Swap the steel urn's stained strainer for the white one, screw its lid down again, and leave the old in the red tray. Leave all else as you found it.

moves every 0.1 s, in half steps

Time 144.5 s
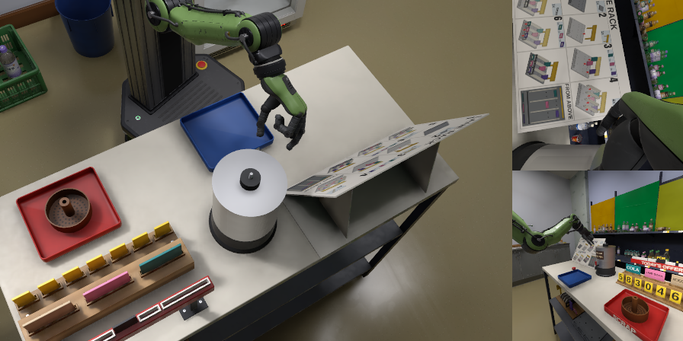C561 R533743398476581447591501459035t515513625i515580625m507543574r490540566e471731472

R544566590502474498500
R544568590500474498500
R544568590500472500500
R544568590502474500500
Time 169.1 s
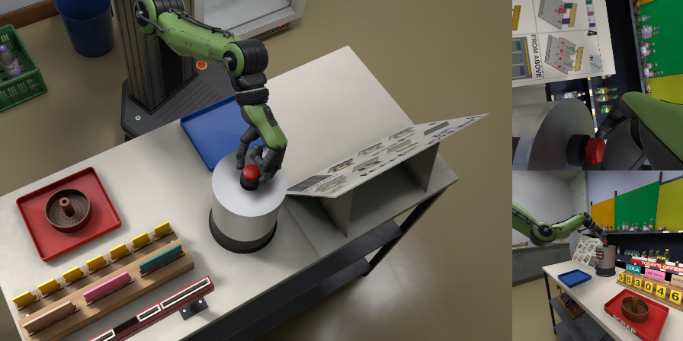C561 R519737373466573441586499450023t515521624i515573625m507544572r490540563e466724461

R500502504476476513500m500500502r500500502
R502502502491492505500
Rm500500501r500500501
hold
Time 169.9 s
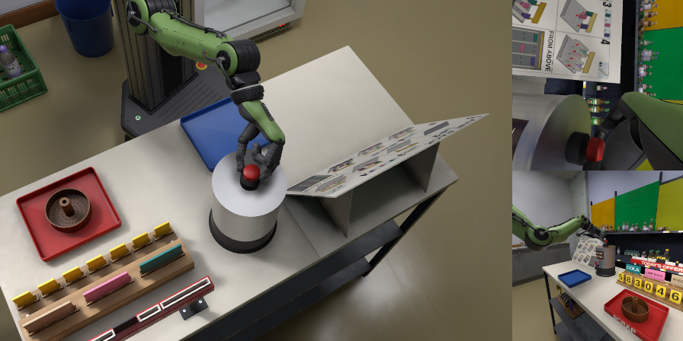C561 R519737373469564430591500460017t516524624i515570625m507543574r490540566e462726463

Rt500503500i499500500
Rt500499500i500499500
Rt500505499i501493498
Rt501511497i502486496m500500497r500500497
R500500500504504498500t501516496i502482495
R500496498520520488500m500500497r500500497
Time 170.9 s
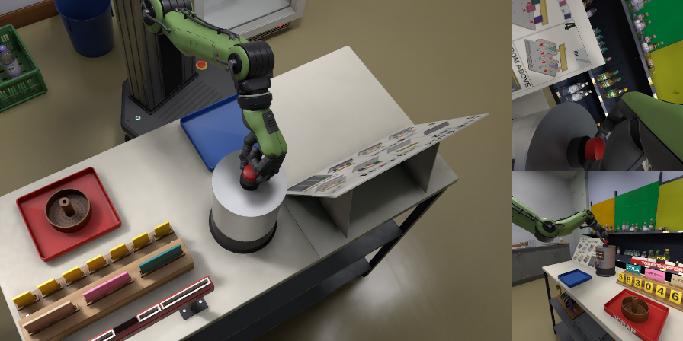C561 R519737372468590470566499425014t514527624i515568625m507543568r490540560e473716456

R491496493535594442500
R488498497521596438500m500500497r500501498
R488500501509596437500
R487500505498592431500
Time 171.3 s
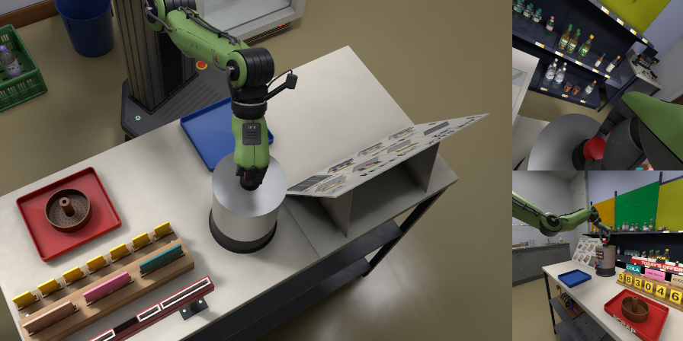C561 R519737372503600499501499400014t514527624i515568625m507543564r490541557e473712453

R487502507488586428500m500501499r500501499
R489504509480566431500
R491504511477544441500
R495502507484522464500
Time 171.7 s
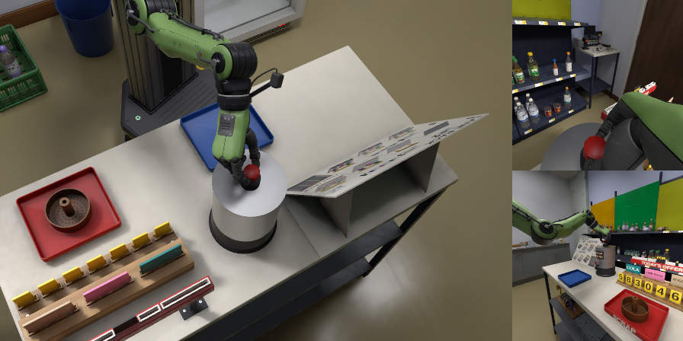C561 R518737372544587476453500412014t515527624i515568625m507544563r490542556e461721458

hold
hold
hold
R502498502502498504500t501507498i501491498
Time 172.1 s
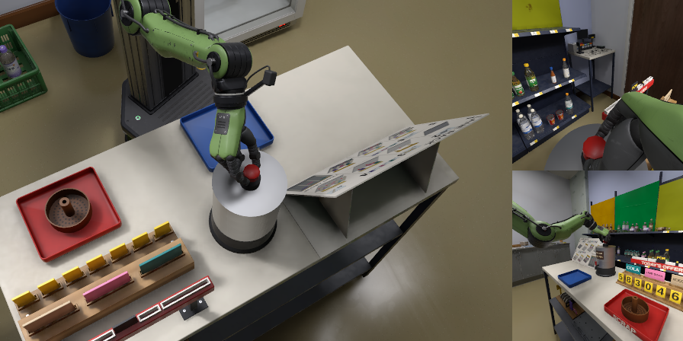C561 R518737372548583473450500413014t515527624i515568625m507544563r490542556e459723459

R504498502505494511500t501500500i500499500
R508498499514478534500t500499500i500502500
R510496497524456557500t500498500i500503500
R513496495520434569500t499496500i500503500
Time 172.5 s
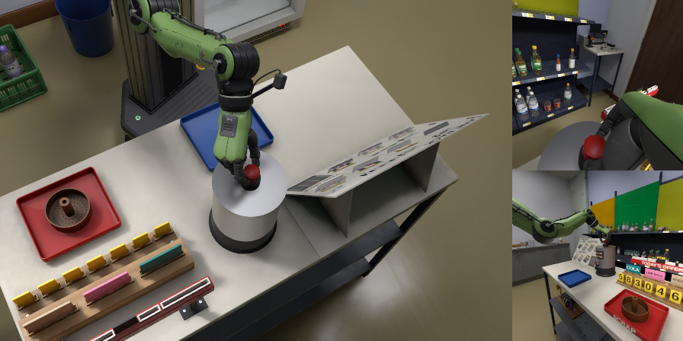C561 R518737373531594488465499406018t516525624i515571625m507544563r490542556e467717456

R513496495512416570500
R510498499500406568500
R507498505490402565500
R507500509479404562500t500499500m500499504r500499504
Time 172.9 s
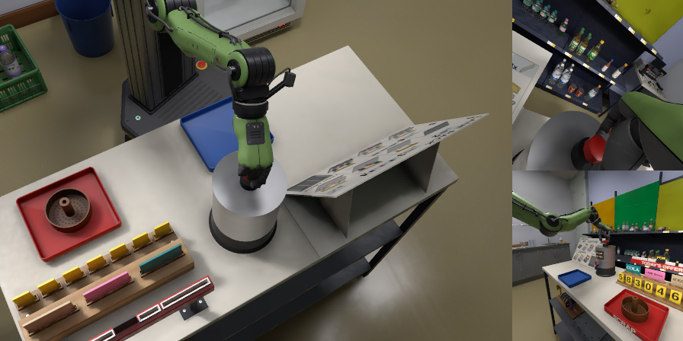C561 R519737372485599494530499405022t515522624i515573625m507544563r490542556e475712453

R507502509467408559500t500499500m500500506r500499505
R505506511458414551500t500499500m500500506r500499505
R503506510452426545500i501500500m499500505r500499504
R499506510454440535500m499499504r500499504
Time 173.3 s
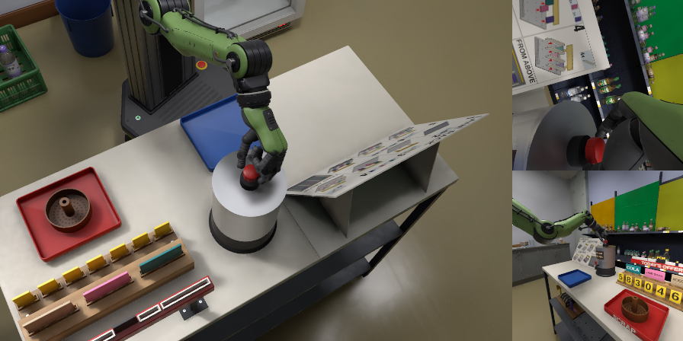C561 R519737373465580451581499441022t515521624i515573625m507544570r490541562e469721460

R497506508461456526500m500500502
R499504506476474513500m500500502r500500502
hold
Rr500500501
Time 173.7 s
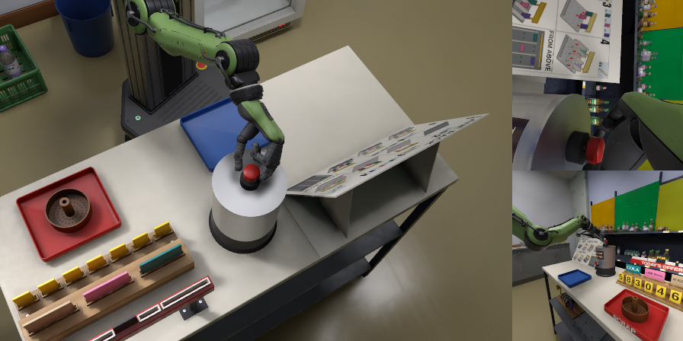C561 R519737373469564430592500460022t515521624i516573625m506543573r490540565e462727464

Rm500500501
Rt500503501i499496500
Rt500504501i499495500
Rt500504500i500495500
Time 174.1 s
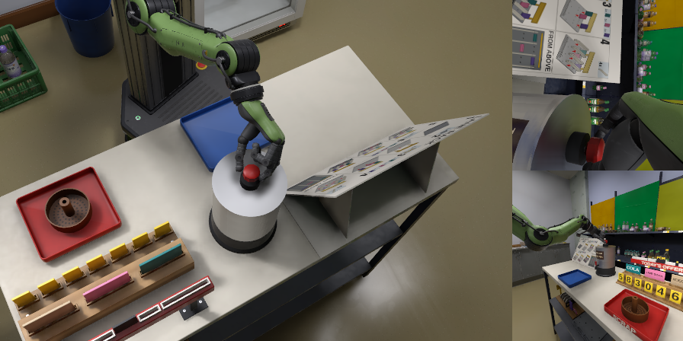C561 R519737373469564430591500460019t515523625i515571626m506543574r490540566e462727464

Rt500505500i500499500
Rt500504499i501495499
Rt501510497i502489497m500500497r500500497
Rt501515495i502483495
Rt501515496i502483495m500500497r500500497
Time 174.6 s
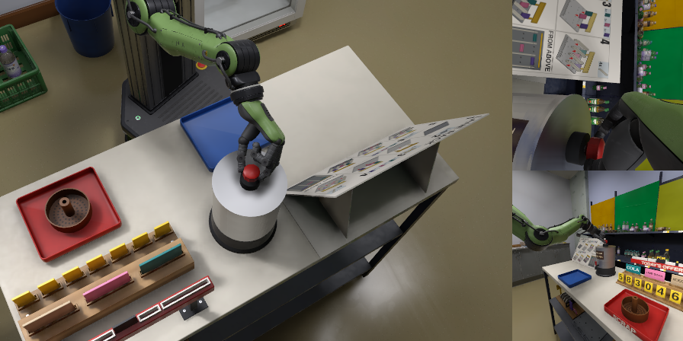C561 R519737373469565430591500459014t515527624i516568625m506543572r490540564e462727464

R500498500504504498500t501515496m500500497r500500497
R500496498519520490500m500500497
R501494494537540478500m500500497r500500497
R499494490549562463500m500500497r500500497
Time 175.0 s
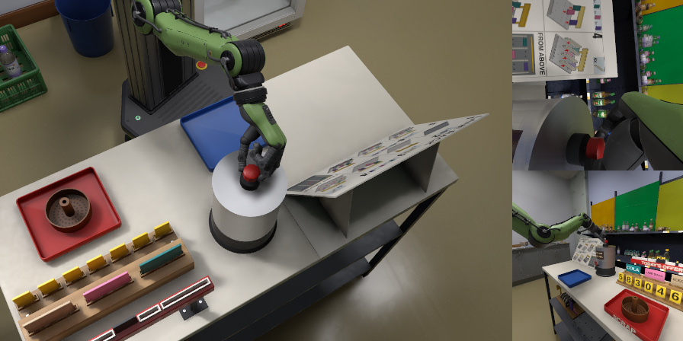C561 R519737373466576444585499447014t515527624i515568625m506543568r490540560e467723461

R497494490552580452500
R495494489545590445500m500500497r500501498
R493496491535594442500
R488498497521596440500
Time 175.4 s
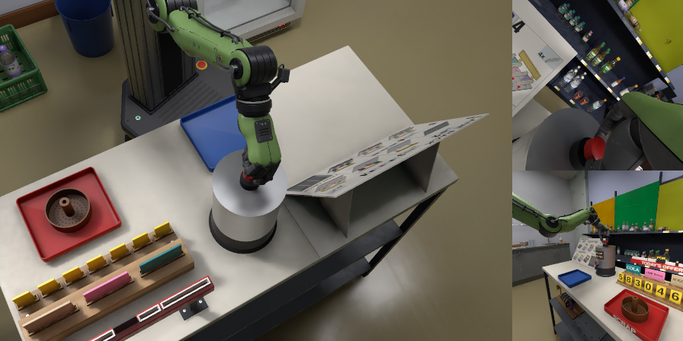C561 R519737372482598492536499407014t514527624i515568625m506543565r490541557e475712454

R488498501509596437500t504515496m500501498r500501499
R489500505498592431500
R487502507488586428500
R489504509480566431500m500501500r500501499
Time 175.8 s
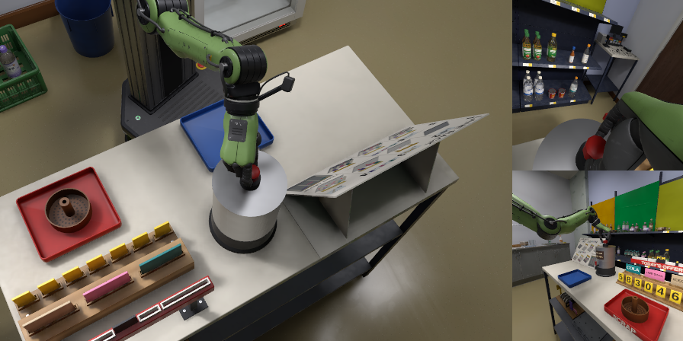C561 R518737372527596490469499405014t515527624i515568625m506544563r490542557e468716455

R491504509477544441500
R495502507484522464500
hold
R502498502498500498500
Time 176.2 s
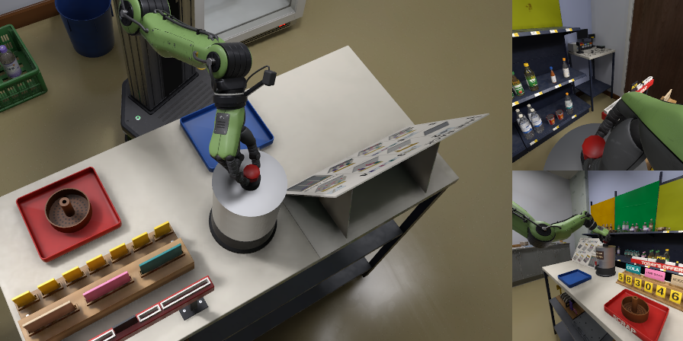C561 R518737372548583473450501413015t516527624i516568625m506545563r490543556e459723459

hold
Rt501511497i501487497
R502498502502498504500t500504499i500496499
R504498500507494513500t500499500i500501500
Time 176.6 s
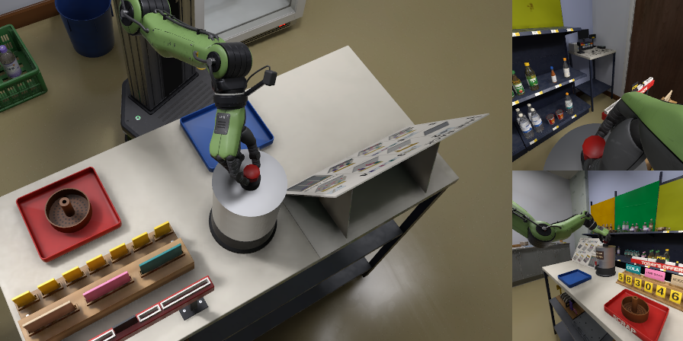C561 R518737372547584474451500413016t516527624i515569625m506545563r490543556e459723459

R506496497514478534500t500498500i500502500
R509496495522458555500t500497500i500503500
R513496495520434569500t500497500
R512496497514416570500
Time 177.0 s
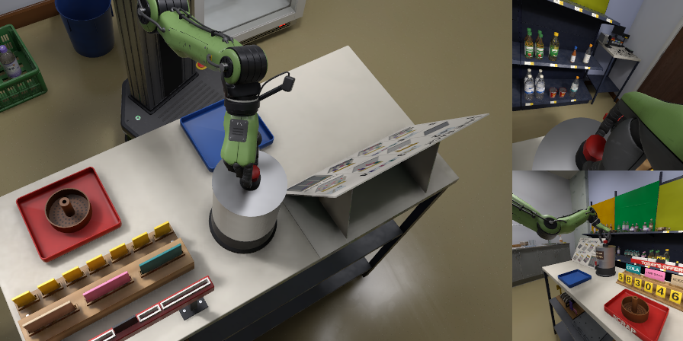C561 R519737372513599497486499401021t516523624i515573625m506545563r490543556e470715454

R510498501502408569500i501500500
R507498505491404563500
R507500507477404562500t500498500m500499504r500499503
R507504509467406559500m500499505r500498505
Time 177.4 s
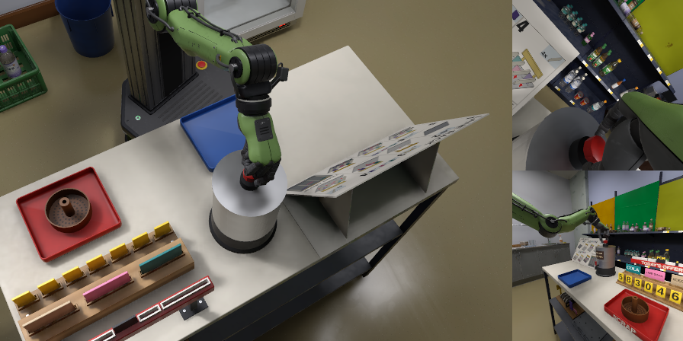C561 R519737373472594481554499416022t516522624i516573625m506544565r490542557e475713454

R503508510458414553500m500499505
R501506510452426545500i499500500
R499504510454440535500m500500503r500500502
R499504508461454526500m500500504r500499504
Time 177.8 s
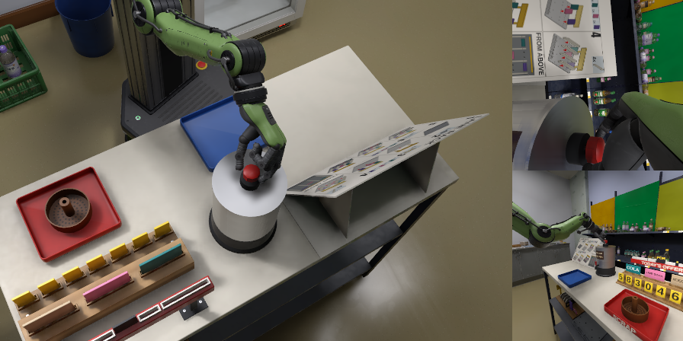C561 R519737373467570437588499453022t516521624i515573625m506544570r490541562e466724461

R499504506476474513500t500499500m500500504r500499504
R502502502
Rm500500502r500500502
Ri500501500
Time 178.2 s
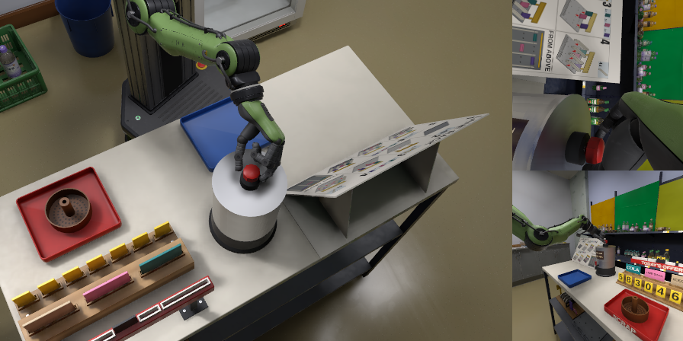C561 R519737373469564430591500460023t515520624i515573625m506543574r490540566e462727464

Rt500503500i500496500
Rt500504500
Ri500495500
Rt499503500i500495500
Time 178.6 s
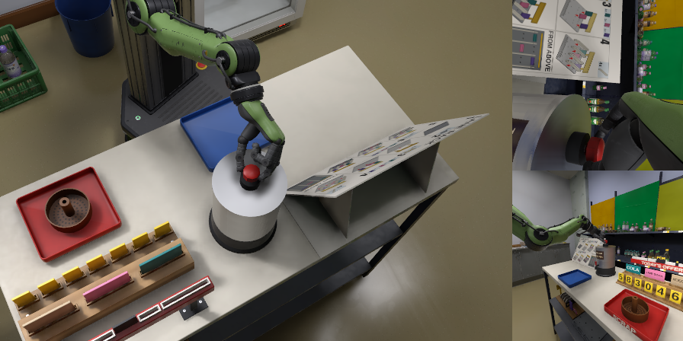C561 R519737373469565430591500459018t516524624i515570625m506543574r490540566e462726464

Rt499503501i500501500
Ri500501500
Rt500501500i500495499
Rt501508498i501488498m500500498r500500498
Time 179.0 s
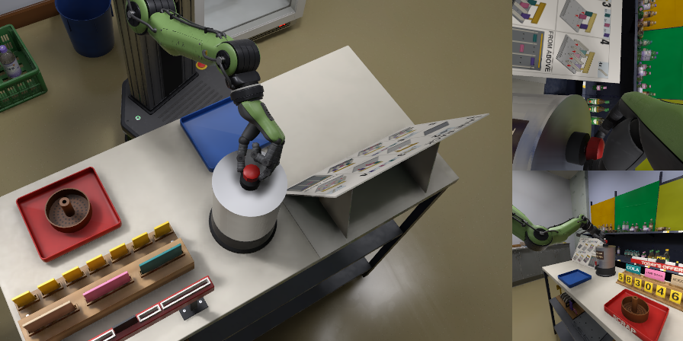C561 R519737373469565430591500459016t515526625i515569625m506544574r490540566e462726464

Rt501514496i502482496m500500497r500500497
Rt502515495i503482495m500500497r500500497
R498500500504502498500t502517495i503481495m500500497r500500497
R498498496519520490500m500500497r500500497
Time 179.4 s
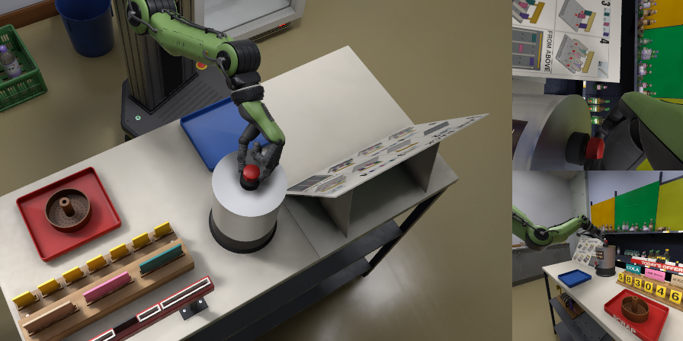C561 R519737373468567432590500457014t515527624i515568626m507544570r490540562e462726463

R501496494537540478500t501516496m500500497r500500497
R499494490551564464500m500500497r500500497
R497494490554580452500
R493496489545590445500m500500497r500501498
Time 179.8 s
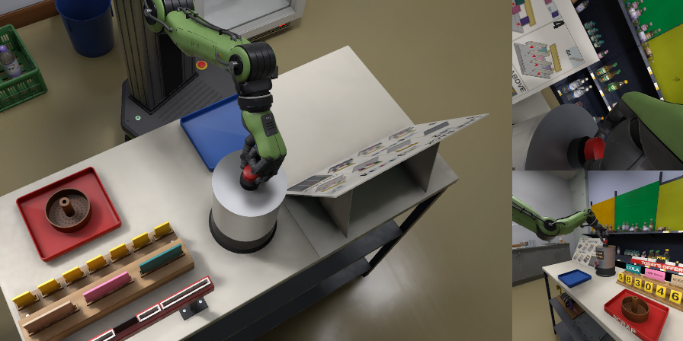C561 R519737372470593477559499419014t514527624i515568626m507544566r490540558e473716456

R491498493533594441500
R488498497521596440500
R488500501511596437500m500501498r500501499
R487502505498594431500
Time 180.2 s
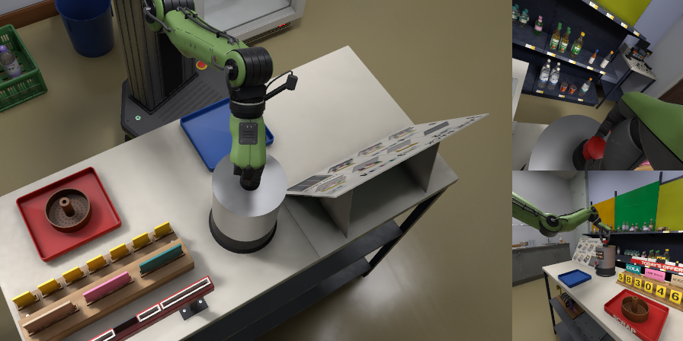C561 R519737372509600498492499400014t514527624i515568626m507544564r490542557e473712453

R487504507488586428500
R489506509480566431500t503514496i502481494r500501499
R491506511477544441500
R495504507484522464500
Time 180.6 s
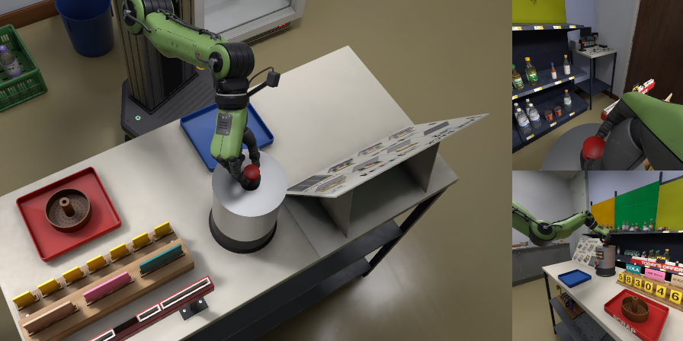C561 R518737372547584474451500413015t516527624i515567626m507545563r490543556e461721458

hold
Rt501517496
hold
Rt501513497i502486497
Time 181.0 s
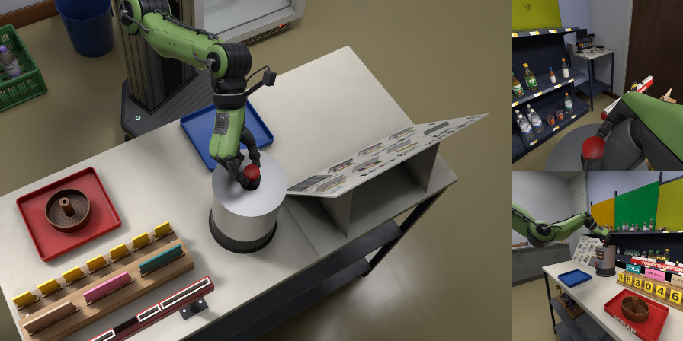C561 R518737372549583472450501414015t515526624i515567625m507545563r490543556e459723459

R502498504502496504500t501504499i501495499
R504498502505492513500t500499500i500501500
R508498499514476536500t500497500i500501500
R511496495522456557500t500496500i500502500
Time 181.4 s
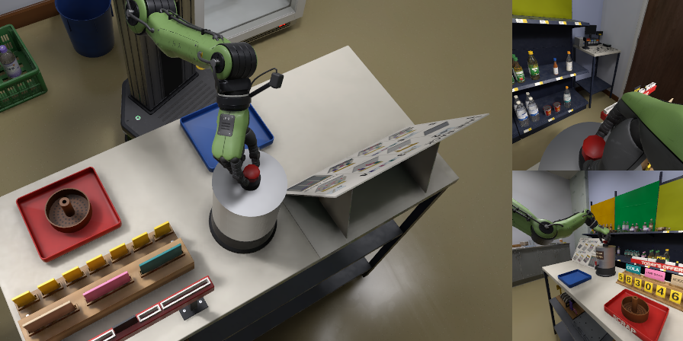C561 R518737372535592484461499408018t515524624i515570626m507545563r490543556e463720458

R513496495520434569500t500495500i500503500
R514496498512416570500i501504499m500499505r500498504
R512498499500406568500m500498507r500497506
R508498503491404563500m500499507r500498507
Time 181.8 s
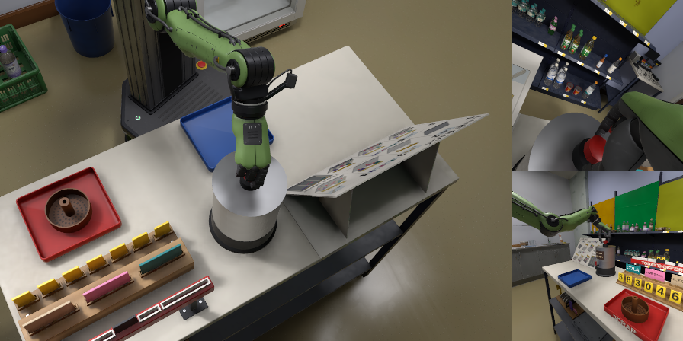C561 R519737372490599497522499402023t515520624i515574625m507543569r490540561e474712453

R505502509479404562500i499500500m500500506r500500506
R507502511467406559500i500499500r500500504
R505506511457414553500
R503506510452426545500m499500501
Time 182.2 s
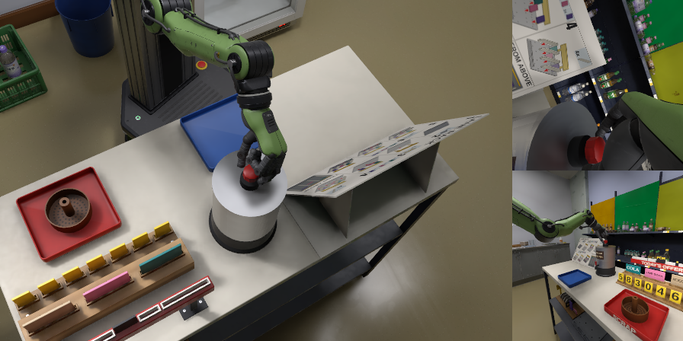C561 R519737373465583457577499436024t515520624i515574625m507543573r490540566e471718458

R499506510454440535500
R497504508461456526500
R500504504476476513500
hold
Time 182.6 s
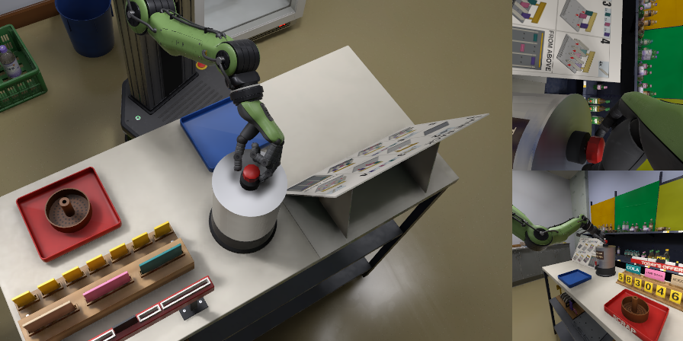C561 R519737373469565430591500459023t515520624i516574625m506543574r490540566e462726463

hold
R502500500500500500500
Rt500504500i500497500
Rt500505500
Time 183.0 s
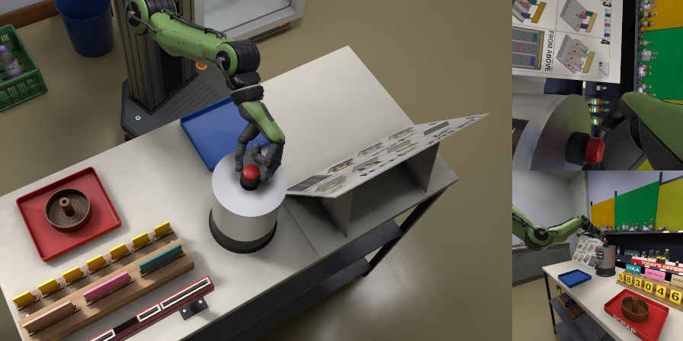C561 R519737373469564430591500460021t516522624i516572625m506543574r490540566e462726464

Ri499497500
Rt499504500i499497500
Rt499504500i499496500
Rt499500500i500496500
Rt500501500i501500500
Rt501507498i501494499
Rt501514496i501488497m501500497r500500497
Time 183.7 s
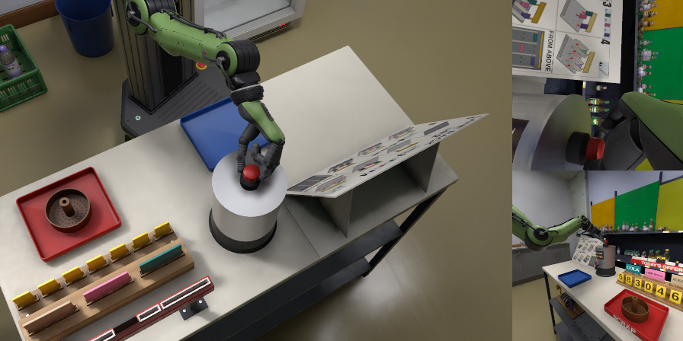C561 R519737373469565430591500460015t515527624i515569625m506543573r490540566e462727464

Rt502518495i502483496
R500500500504504498500m500500497r500500497
R500496498519520490500m500500497r500500497
R501496494537540478500m500500497
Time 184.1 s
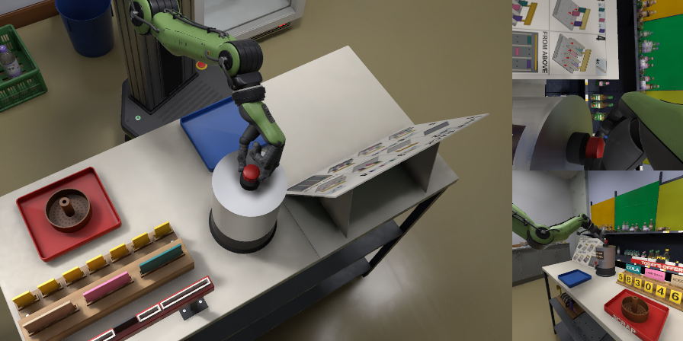C561 R519737373466572440587499451013t515528624i515569625m506543569r490540561e464725462

R501494490549562463500i502483495m500500497r500500497
R499494488552580452500m500500497r500501497
R495496489545590445500
R493496493535594442500i502484496m500500497r500501498
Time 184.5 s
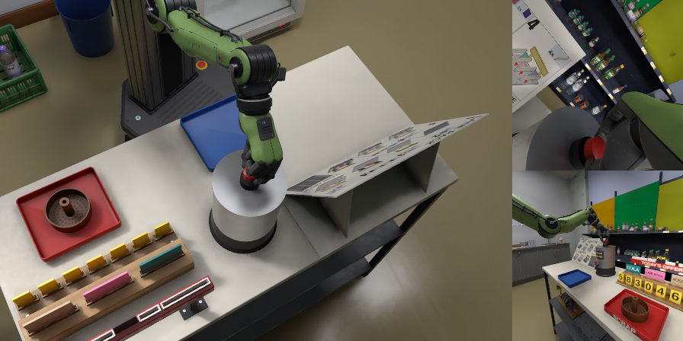C561 R519737372477597487544499410013t514528624i515569625m507543566r490541558e474714455

R491498495521596440500
R488500499511596437500
R488500503498594431500t504516496m500501499r500501499
R487504507486586428500
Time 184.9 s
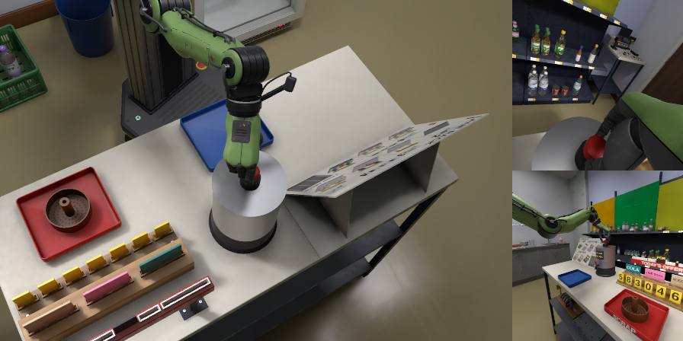C561 R519737372521598494476499403013t515528624i515569625m506544563r490542557e471714454

R489504509480566431500
R491504509477544441500
R495502505484522464500
hold
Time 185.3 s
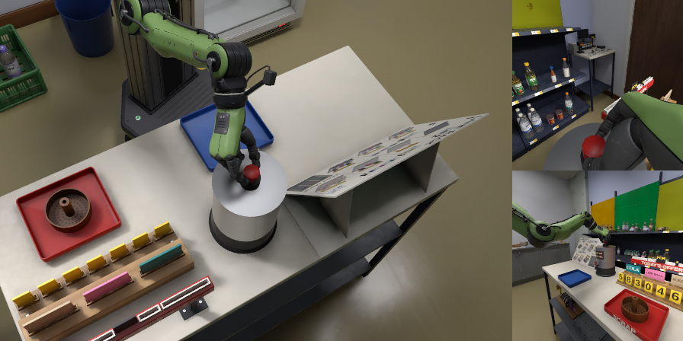C561 R518737373548583473450500413014t516528624i515569625m506544563r490542556e459723459

hold
hold
R502498500502498504500t501508498i501491498
R504498500505494511500t501500500i501500500
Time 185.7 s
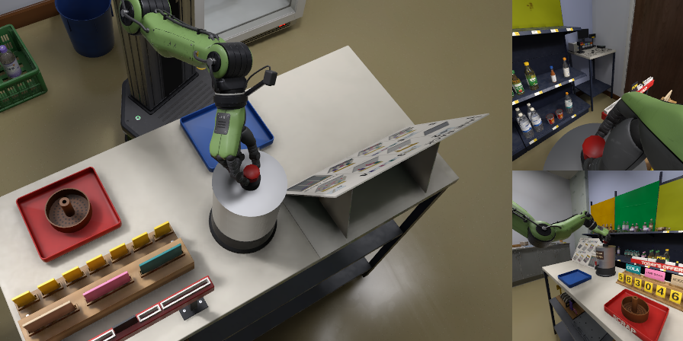C561 R518737373547584474451500413014t516527624i515569625m506544563r490542556e460723459

R506498497514478534500t500499500i500502500
R509496493524458557500t500497500i500503500
R513496493520434569500t499497500i500503500
R512496497512416570500t499494500i500504500m500500503r500499502
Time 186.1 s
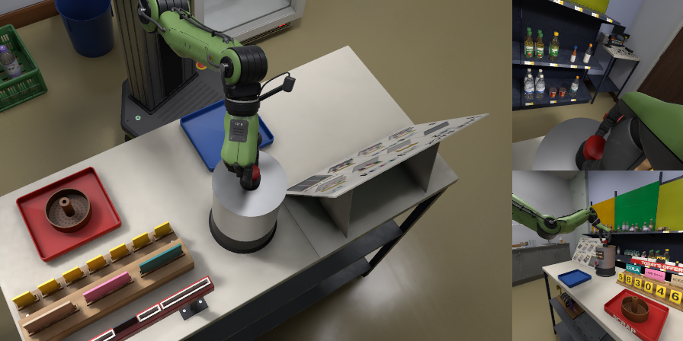C561 R519737372514599497486499401020t516524624i515573626m506544563r490542556e470715454

R510498501500406568500i500502500m500500506r500499505
R507498505491404563500t499497500i500499500m500499507r500498506
R507502507479404562500i500499500m500500506r500499506
R507504509467406559500m500500505r500499505
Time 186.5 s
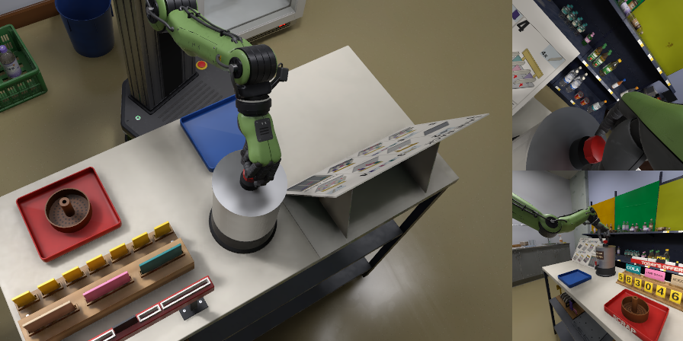C561 R519737373472594481554499416023t515520625i515574626m506543571r490540564e475713454

R503506510458414553500
R501506512452426545500
R499506510454440535500
R499506508461456526500m500500501
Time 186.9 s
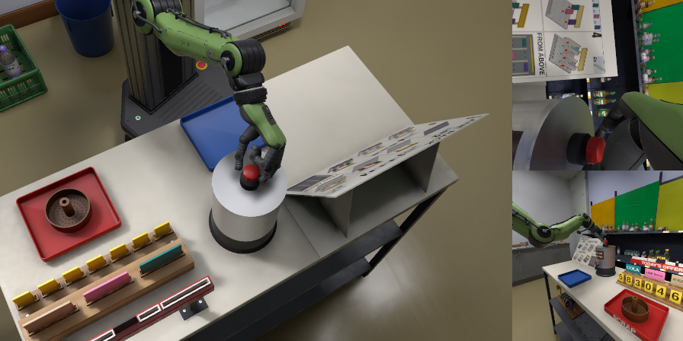C561 R519737373467570437588499453024t515520625i515574626m506543574r490540566e466724461

R500502504476476513500
R502502502491492505500
hold
hold
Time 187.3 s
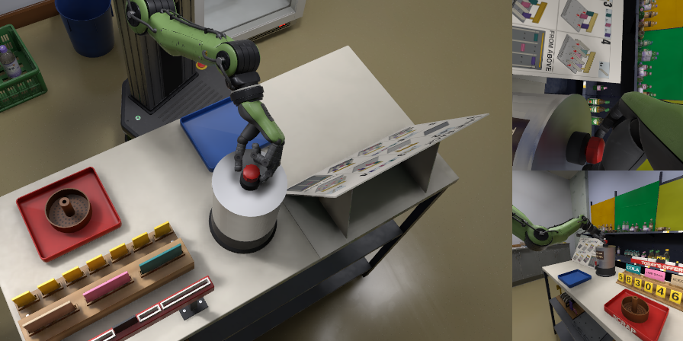C561 R519738373469564430592500460024t515520625i515574626m507543574r490540566e462727464

Rt500505500i500496500
Ri500495500
R500500500500500500500t500505500i500495500
Rt500505500
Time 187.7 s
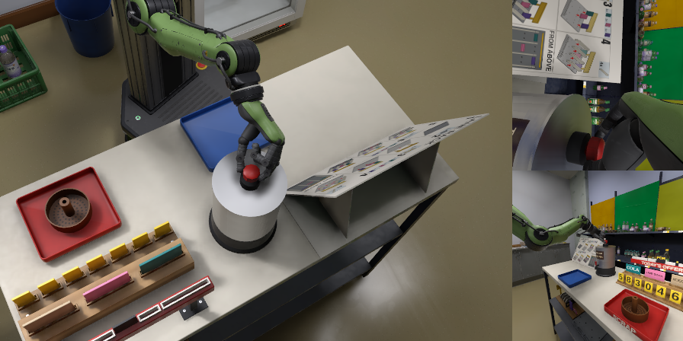C561 R519738373469564430591500460017t515525625i515570626m507543574r490540566e462727464

Rt500503499i500495499m500500499
Rt501509497i501490497m500500497r500501498
Rt501515495i502484495r500500497
Rt501515496i502484496m500500497r500500497
R500498502502504498500t501515496i502484496m500500497r500500497
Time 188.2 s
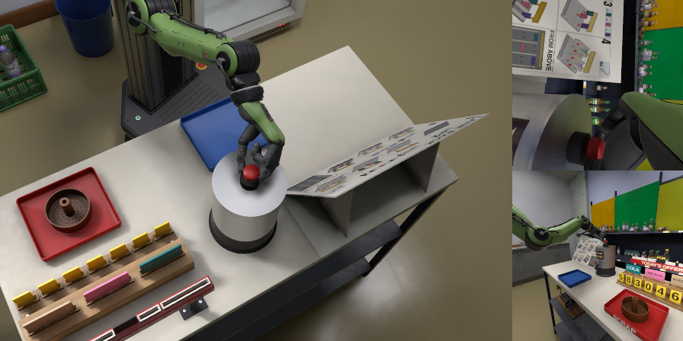C561 R519738373469565430591500459014t515527624i515568625m507543571r490540563e462726464

R500496498520520488500m500500497r500500497
R501494494537542478500m500500497r500500497
R501492490551562464500m500500497r500500497
R499492490552580452500
